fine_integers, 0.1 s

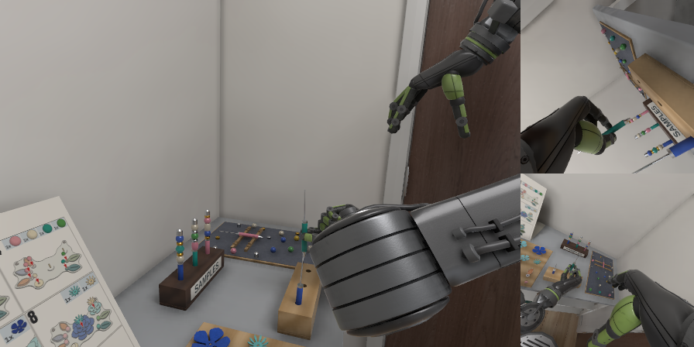R 293 43 368, 0 0 -100, 100 0 0, 96, tips 15 -12 123, 21 106 124, 4 106 125, -13 107 122, -28 104 102. L 458 161 155, 87 49 -7, -49 87 0, 0, tips 15 -37 125, 16 -58 126, 7 -45 62, -10 -43 56, -22 -42 51. Base. Camera 183 695 404, 58 -78 -21, -80 -60 3
29321,4251,36836,22213,22212,-31,9600,1494,-1202,12307,2111,10564,12424,395,10632,12533,-1255,10667,12163,-2815,10435,10223,45771,16101,15501,-4218,16044,3919,0,1546,-3651,12452,1576,-5782,12576,682,-4498,6233,-1018,-4258,5567,-2181,-4166,5109,0,0,0

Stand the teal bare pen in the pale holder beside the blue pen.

29356,4255,36829,22220,22217,-26,9600,1492,-1200,12307,2112,10562,12425,393,10631,12533,-1256,10666,12164,-2816,10434,10224,45780,16194,12179,-4218,16043,3920,0,1679,-4493,12215,1700,-4891,12237,679,-4501,6227,-1054,-4209,5617,-2138,-4164,5111,5,-2,1
